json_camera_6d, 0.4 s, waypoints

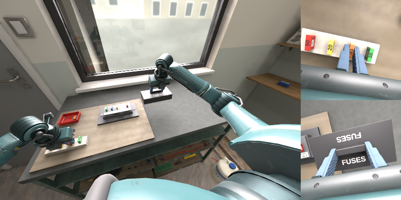R 37 -56 613, -11 51 85, 96 -18 23, 59. L -386 201 482, -9 54 83, 96 -18 22, 9. Base. Camera 505, 0 -78 -62
{"right": {"position": [0.037, -0.056, 0.613], "rotation": [-0.271, -0.843, 0.464, 0.956, -0.179, 0.232], "gripper": 0.059}, "left": {"position": [-0.386, 0.201, 0.482], "rotation": [-0.272, -0.820, 0.504, 0.958, -0.181, 0.223], "gripper": 0.009}, "base": [0.000, 0.000, 0.000]}

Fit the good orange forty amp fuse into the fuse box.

{"right": {"position": [0.037, -0.056, 0.612], "rotation": [-0.271, -0.843, 0.464, 0.956, -0.179, 0.232], "gripper": 0.049}, "left": {"position": [-0.386, 0.190, 0.473], "rotation": [-0.271, -0.821, 0.502, 0.958, -0.180, 0.222], "gripper": 0.000}, "base": [0.000, 0.000, 0.000]}
